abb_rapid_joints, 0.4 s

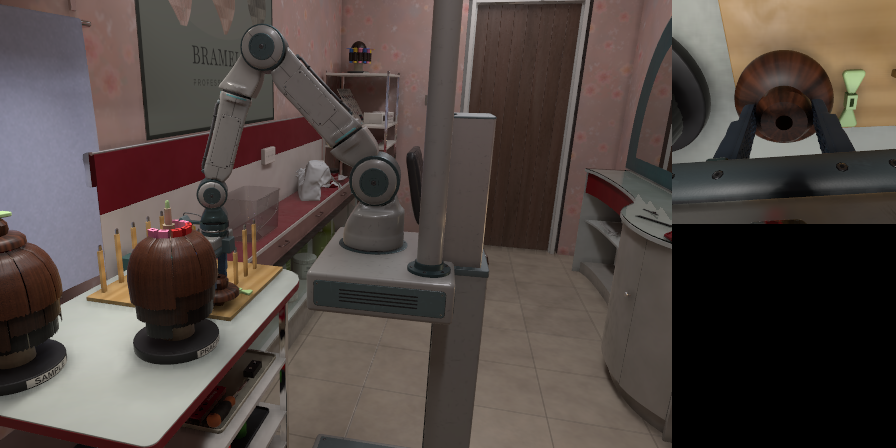R joints -3 37 7 128 -15 16 24, 441 62 879, -1 0 -100, -2 -100 0, 51. Torso joints 597. Base. Camera -76 1142 1355, 19 -94 -27, -98 -20 2
MoveAbsJ [-3.1,36.9,7.0,127.8,-14.7,16.5,23.7], vmax, fine, tool0;
g_MoveTo 51.0;
Set_torso [596.5];
Set_base [0.0,0.0,0.0];

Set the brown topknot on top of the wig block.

MoveAbsJ [0.2,23.5,12.8,126.9,-9.7,31.0,20.9], vmax, fine, tool0;
g_MoveTo 39.7;
